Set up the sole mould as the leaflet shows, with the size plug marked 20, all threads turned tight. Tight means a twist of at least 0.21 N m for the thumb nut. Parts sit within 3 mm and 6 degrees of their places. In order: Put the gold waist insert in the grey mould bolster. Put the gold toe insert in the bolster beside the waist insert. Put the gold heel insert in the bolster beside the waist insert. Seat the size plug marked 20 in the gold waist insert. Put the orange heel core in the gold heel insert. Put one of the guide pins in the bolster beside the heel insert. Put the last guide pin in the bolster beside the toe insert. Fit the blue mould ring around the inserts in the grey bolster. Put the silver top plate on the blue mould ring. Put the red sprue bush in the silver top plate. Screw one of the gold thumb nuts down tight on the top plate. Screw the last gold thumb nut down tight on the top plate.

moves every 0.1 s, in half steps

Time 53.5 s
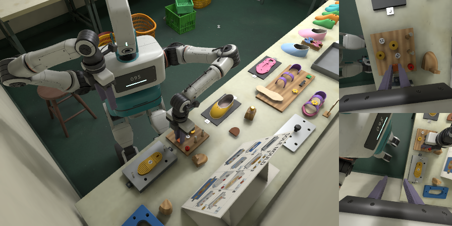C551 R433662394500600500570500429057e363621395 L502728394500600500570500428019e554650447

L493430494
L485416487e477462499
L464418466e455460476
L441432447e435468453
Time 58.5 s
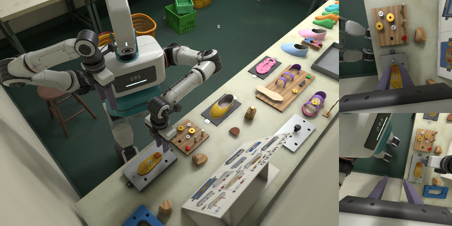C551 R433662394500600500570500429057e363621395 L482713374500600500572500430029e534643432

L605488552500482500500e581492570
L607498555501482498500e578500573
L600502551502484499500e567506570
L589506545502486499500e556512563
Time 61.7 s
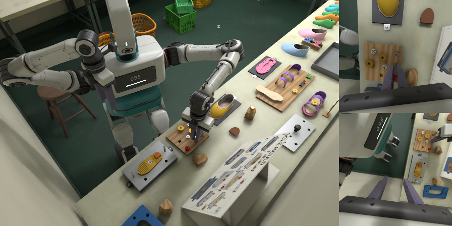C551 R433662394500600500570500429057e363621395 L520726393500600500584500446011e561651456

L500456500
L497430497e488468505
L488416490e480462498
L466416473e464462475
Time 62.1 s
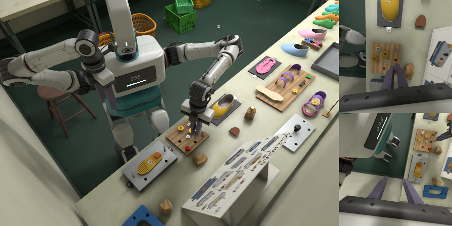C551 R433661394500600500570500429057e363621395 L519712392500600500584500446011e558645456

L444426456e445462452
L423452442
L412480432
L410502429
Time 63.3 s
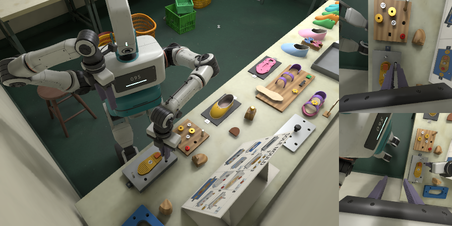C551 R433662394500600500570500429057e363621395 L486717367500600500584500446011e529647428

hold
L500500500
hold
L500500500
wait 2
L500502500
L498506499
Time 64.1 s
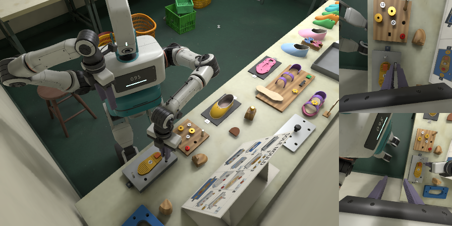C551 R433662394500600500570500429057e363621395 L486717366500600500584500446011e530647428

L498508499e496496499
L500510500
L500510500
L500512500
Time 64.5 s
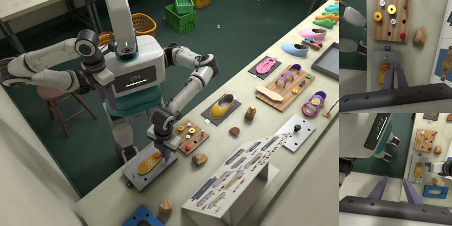C551 R433661394500600500570500429057e363621395 L486719366500600500584500446011e529647427

L500512500
L500510500
L500510500
L500512500
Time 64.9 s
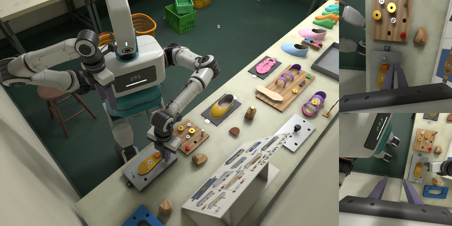C551 R433662394500600500570500429057e363621395 L486722366500600500584500446011e530648427

L500510500
L500506500
L500504500
L500506500
L500508500
L500500500
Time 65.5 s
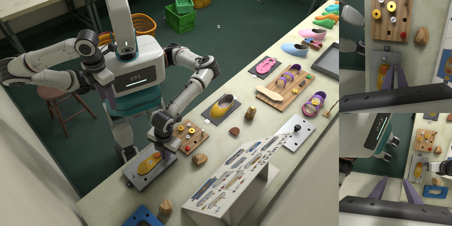C551 R433661394500600500570500429057e363621395 L486723366500600500584500446011e530649427

hold
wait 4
L500500500500500500510
hold
hold
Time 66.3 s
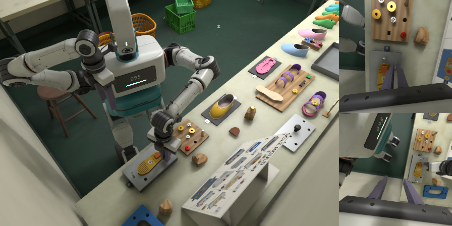C551 R433661394500600500570500429057e363621395 L486723366500600500584500446011e530649427

hold
hold
hold
hold
L500484500
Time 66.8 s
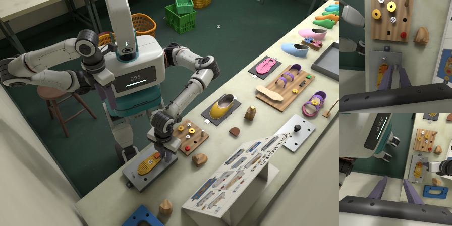C551 R433661394500600500570500429057e363621395 L486723366500600500584500446021e530649427

L500460500500500500503
L518446516500492500500
L547448539500482500500
L574462560500474500500e569468564
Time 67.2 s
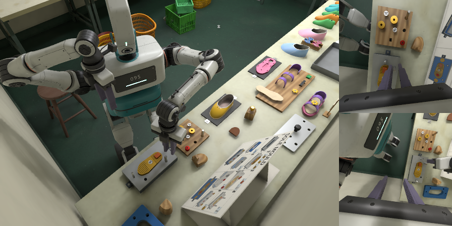C551 R433662394500600500570500429057e363621395 L490713370500600499588500452021e534644432

L592482576500468500500e581476578
L601496582502464501500e584488588
L602502585502462501500e579498592
L595504580502464499500e569504591
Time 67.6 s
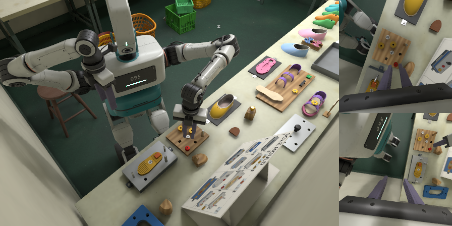C551 R433662394500600500570500429057e363621395 L514711390500600499598500480024e553641451

L587506572502468499500e556512586
L572514559502476501500e543516571
L555524546502486501500
L536528527502494499500
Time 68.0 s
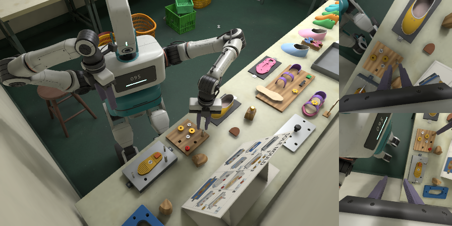C551 R433661394500600500570500429057e363621395 L528714401499600499600501495024e563645468

L513528512
L503522503
hold
L500502500
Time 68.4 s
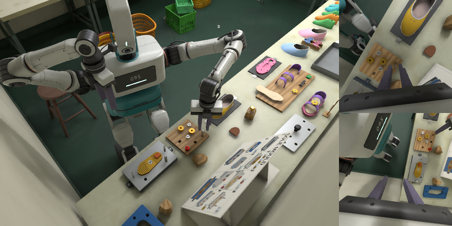C551 R433661394500600500570500429057e363621395 L529718402500600500600500495024e564647469

hold
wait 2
L499504498
L499512496
L499530496500498500500
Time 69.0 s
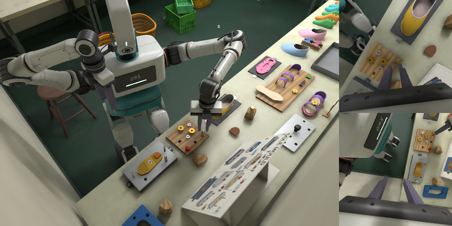C551 R433661394500600500570500429057e363621395 L529719402500600500600500495024e564647468

L499542498
L500534500
L500518500
hold
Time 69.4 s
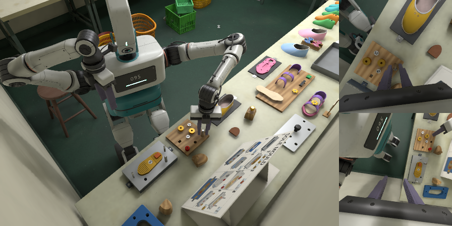C551 R433661394500600500570500429057e363621395 L529726401500600500600500496024e565650467

hold
L499500502500500500476
hold
L502500501
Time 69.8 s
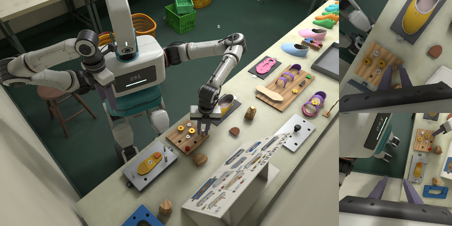C551 R433661394500600500570500429057e363621395 L529726402500600500600500496024e565650467

hold
hold
hold
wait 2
L500478500e495486503
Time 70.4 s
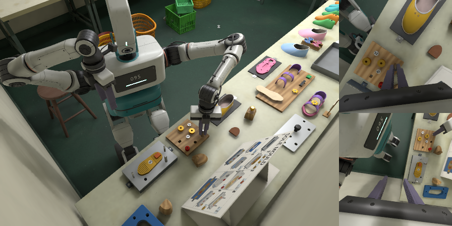C551 R433662394500600500570500429057e363621395 L529726402500600500600500496010e565650467

L500450500e491476508
L500426500e491472510
L500416500e489472507
L500422500e488472505
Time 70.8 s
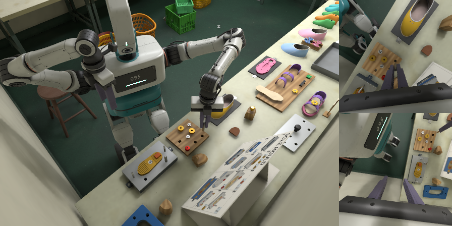C551 R433661394500600500570500429057e363621395 L529710402500600500600500496010e563644469

L500436500
L499456502
L500476506
L499490504
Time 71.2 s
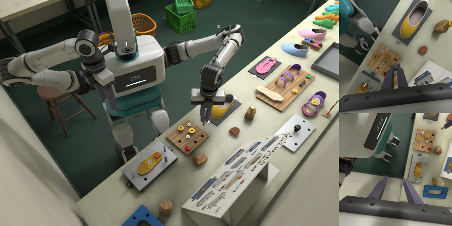C551 R433662394500600500570500429057e363621395 L529702402500600500600500496010e562641470

hold
L500500500
hold
hold
B502500494
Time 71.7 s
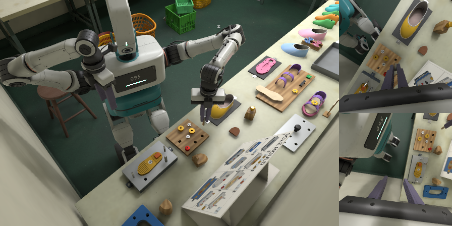C551 R433662394500600500570500429057e363621395 L529701402500600500600500496010e562641470

B505500483
B508500470
L499500498 B511500458
R498500500 B514499448
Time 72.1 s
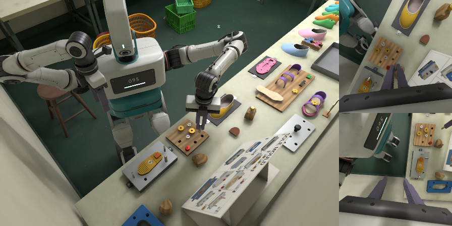C551 R426661391500600500562500422057e357621398 L522701390500600500599500485010e562641456

L498500498 B517499440
B519499433
B520499428
B521498425
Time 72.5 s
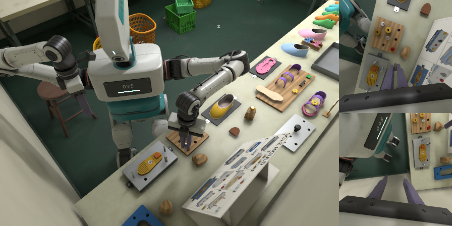C551 R411661387500600500545500411057e345621408 L504701366500600500594500465010e557641424

B521498424
R498500500 B520499425
B519499428
B518499434
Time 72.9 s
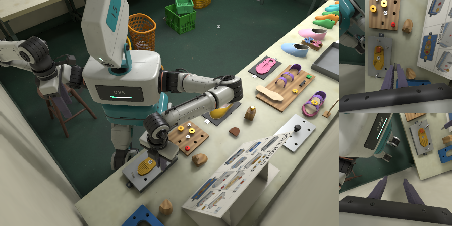C551 R393661387500600500524500403057e335621422 L480701345500600500584500445010e545641389

B517499441
B514499450
B511499461
R503500501 B508500472
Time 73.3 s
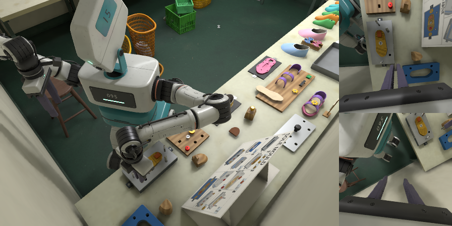C551 R383662389500600500511500401057e329621433 L464701335500600500576500435010e531641367

B504500484
L504500500
hold
hold
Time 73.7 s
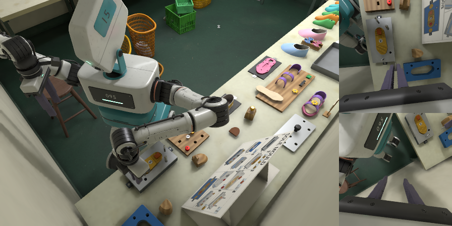C551 R382661389500600500508500400057e328621435 L461701334500600500574500432010e529641364

R499500498
hold
hold
L505500522
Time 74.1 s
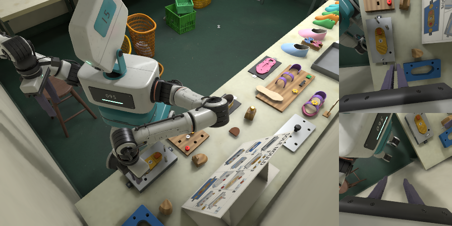C551 R382662389500600500508500400057e328621435 L461701334500600500574500433010e529641364

L512502543
L514522553
L513546551
L510558533
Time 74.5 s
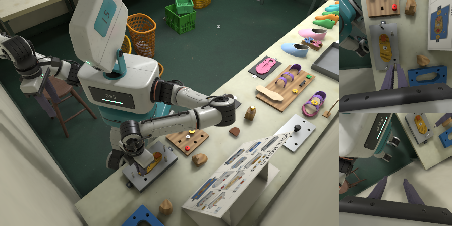C551 R382661389500600500508500400057e328621435 L464708345500600500574500432010e535643367

L504556514e510516498
L502544504e503510497
L500528500
L500514500
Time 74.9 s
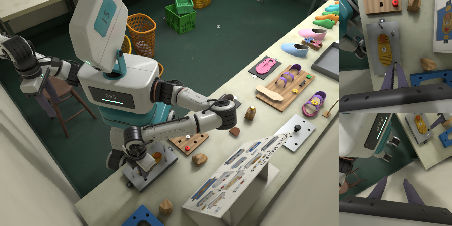C551 R382661389500600500508500400057e328621435 L464717346500600500574500432010e536646366

hold
L500502500
hold
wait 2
L500500500
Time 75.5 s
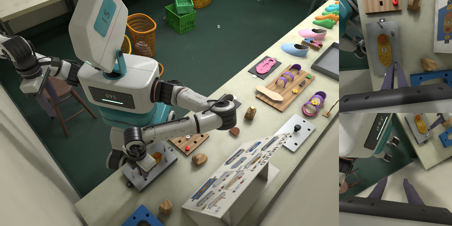C551 R382661389500600500508500400057e328621435 L464717346500600500574500432010e536647366

L499504498
L499508498
L500510500
L500512500
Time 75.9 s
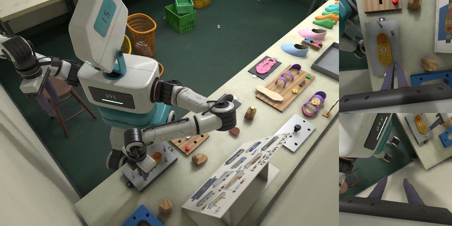C551 R382661389500600500508500400057e328621435 L464719345500600500574500432010e536647365

L500512500
L500510500
L500510500
L500510500
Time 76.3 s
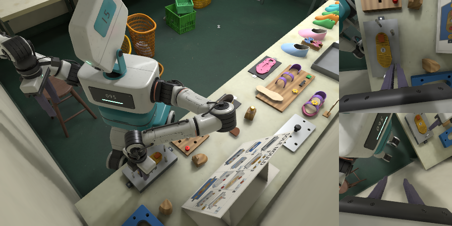C551 R382661389500600500508500400057e328621435 L464721345500600500574500433010e536648365

L500512500
L500510500
L500506500
L500504500
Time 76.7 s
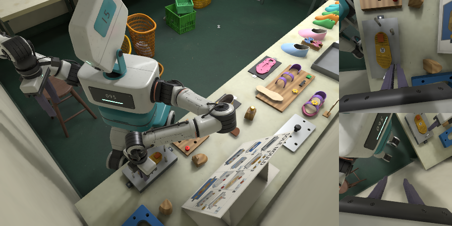C551 R382661389500600500508500400057e328621435 L464723346500600500574500433010e536649364

L500506500
L500508500
L500500500
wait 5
L500500500500500500510
hold
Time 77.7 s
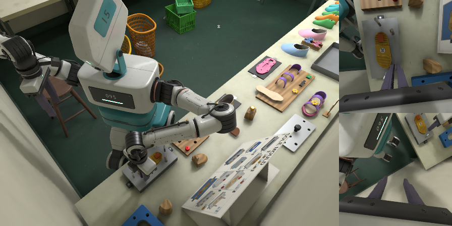C551 R382661389500600500508500400057e328621435 L464723345500600500574500433010e536649364

hold
hold
hold
hold
hold
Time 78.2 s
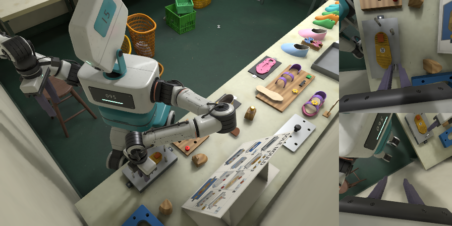C551 R382661389500600500508500400057e328621435 L464723346500600500574500432020e536649364

L500480500
L499456498500496500540
L504446474500476500540
L509450441500450500540
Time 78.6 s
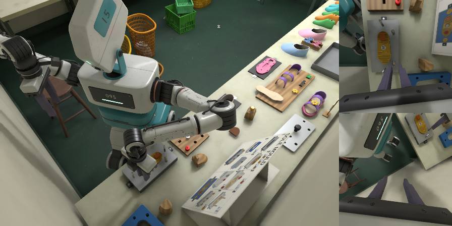C551 R382661389500600500508500400057e328621435 L465714341500600500582500443033e536647365

L513466414500428500540e481482495
L515486400500414500540e471484489
L517496393500408500540
L518500390499406498540
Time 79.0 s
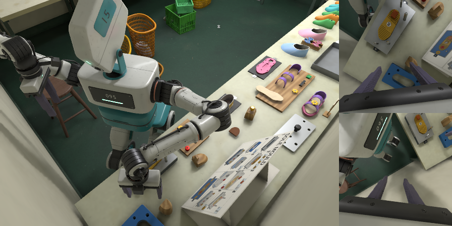C551 R382662389500600500508500400057e328621435 L467711322499600501600501495101e531644363

L518506390499404498527
L516510391497406499500e447500473
L514528402497418499500
L512548418497432499500
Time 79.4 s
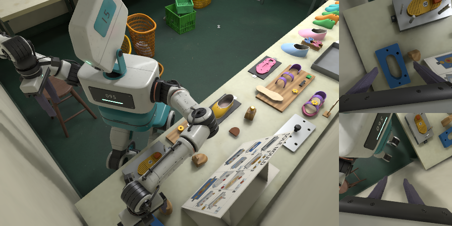C551 R382661389500600500508500400057e328621435 L471715298500600501577499564128e519645357

L508562448497458499500
L504564479497484499500
L502552495
L500536500498500501500
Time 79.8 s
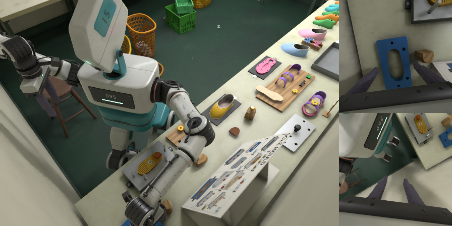C551 R382661389500600500508500400057e328621435 L472726293500600500567500574128e516652353

L500520500
hold
hold
hold
L500522500
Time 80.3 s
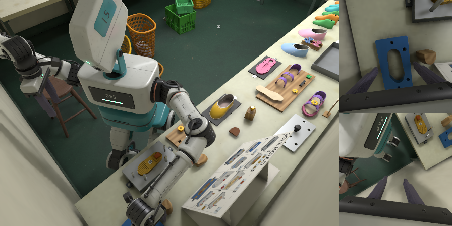C551 R382661389500600500508500400057e328621435 L472728293500600500567500574128e517653353

L500540500
L502534499
L502516499
L500506500
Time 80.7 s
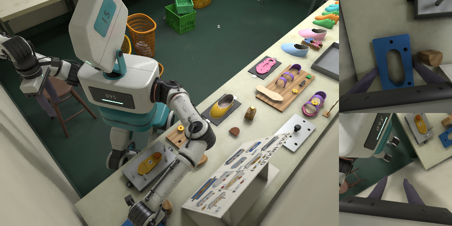C551 R382661389500600500508500400057e328621435 L472734293500600500567500574128e517655352

hold
hold
L500500500500500500460
L500500500500500500460
L500502500500500500460
